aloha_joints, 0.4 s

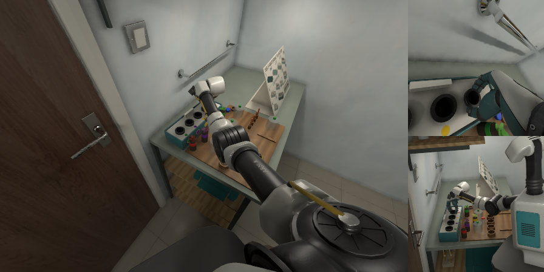R joints 60 13 39 3 -58 6, 709 -395 78, 2 -2 -100, 96 -26 3, 41, tips 15 17 124, 24 74 125, 6 73 126, -10 43 56, -22 42 51. Torso joints 324. Base. Head -28 45. Camera 90 -42 623, 58 -33 -74, -47 -88 2
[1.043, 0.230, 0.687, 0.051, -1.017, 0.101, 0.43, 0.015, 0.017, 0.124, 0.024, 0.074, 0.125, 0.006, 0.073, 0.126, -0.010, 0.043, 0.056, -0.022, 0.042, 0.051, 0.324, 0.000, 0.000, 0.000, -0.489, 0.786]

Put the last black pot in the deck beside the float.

[1.041, 0.231, 0.686, 0.051, -1.014, 0.101, 0.45, 0.015, 0.015, 0.124, 0.024, 0.076, 0.126, 0.006, 0.075, 0.126, -0.010, 0.043, 0.056, -0.021, 0.042, 0.051, 0.324, 0.000, 0.000, 0.000, -0.488, 0.786]
